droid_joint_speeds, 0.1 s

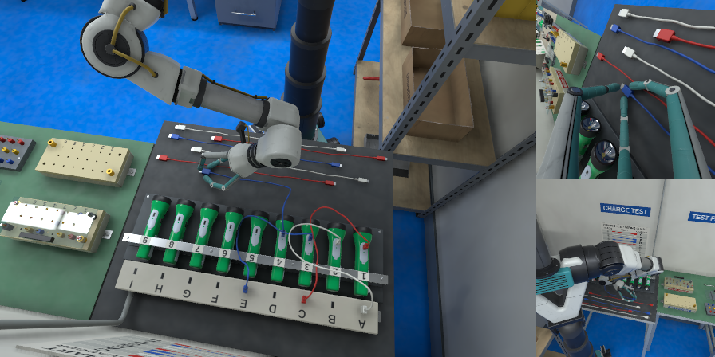R joints 30 55 -81 109 48 -111 8, 246 -438 814, -42 -59 -69, 40 57 -72, 23, tips 0 -19 200, 17 5 198, -16 6 199. Torso joints 518. Base. Camera 668 -429 1594, -39 17 -91, 40 92 0

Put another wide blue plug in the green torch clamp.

[0.00, 0.00, 0.00, 0.00, 0.00, 0.01, -0.01, 0.92, 0.000, 0.000, 0.000, 0.000, 0.000, 0.000, 0.000, 0.000, 0.000, -0.001, 0.000, 0.000, 0.00]
